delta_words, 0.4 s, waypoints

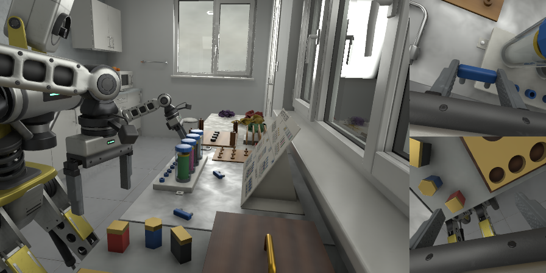R -185 239 488, 0 100 0, -44 0 -90, 110. L -78 332 1271, 49 87 -2, -4 -1 -100, 57. Base. Camera 420, 1 24 97, 100 -3 0

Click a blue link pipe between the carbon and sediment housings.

R right 0 L left 8 up 1 near 29 tipnear 2 cw 3 tipright 26 close 10 B500500500
